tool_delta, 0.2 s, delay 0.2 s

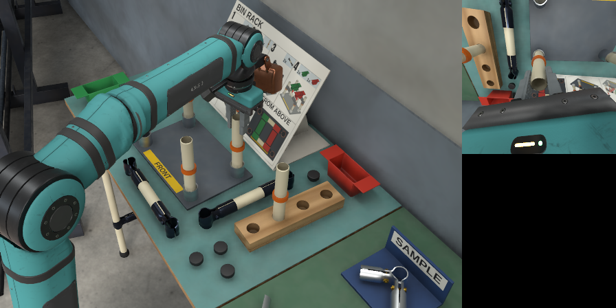R 12 825 962, -1 100 0, -76 -1 65, 27. Camera 1798, 0 69 72, 100 0 0

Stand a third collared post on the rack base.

R500500500500500500514
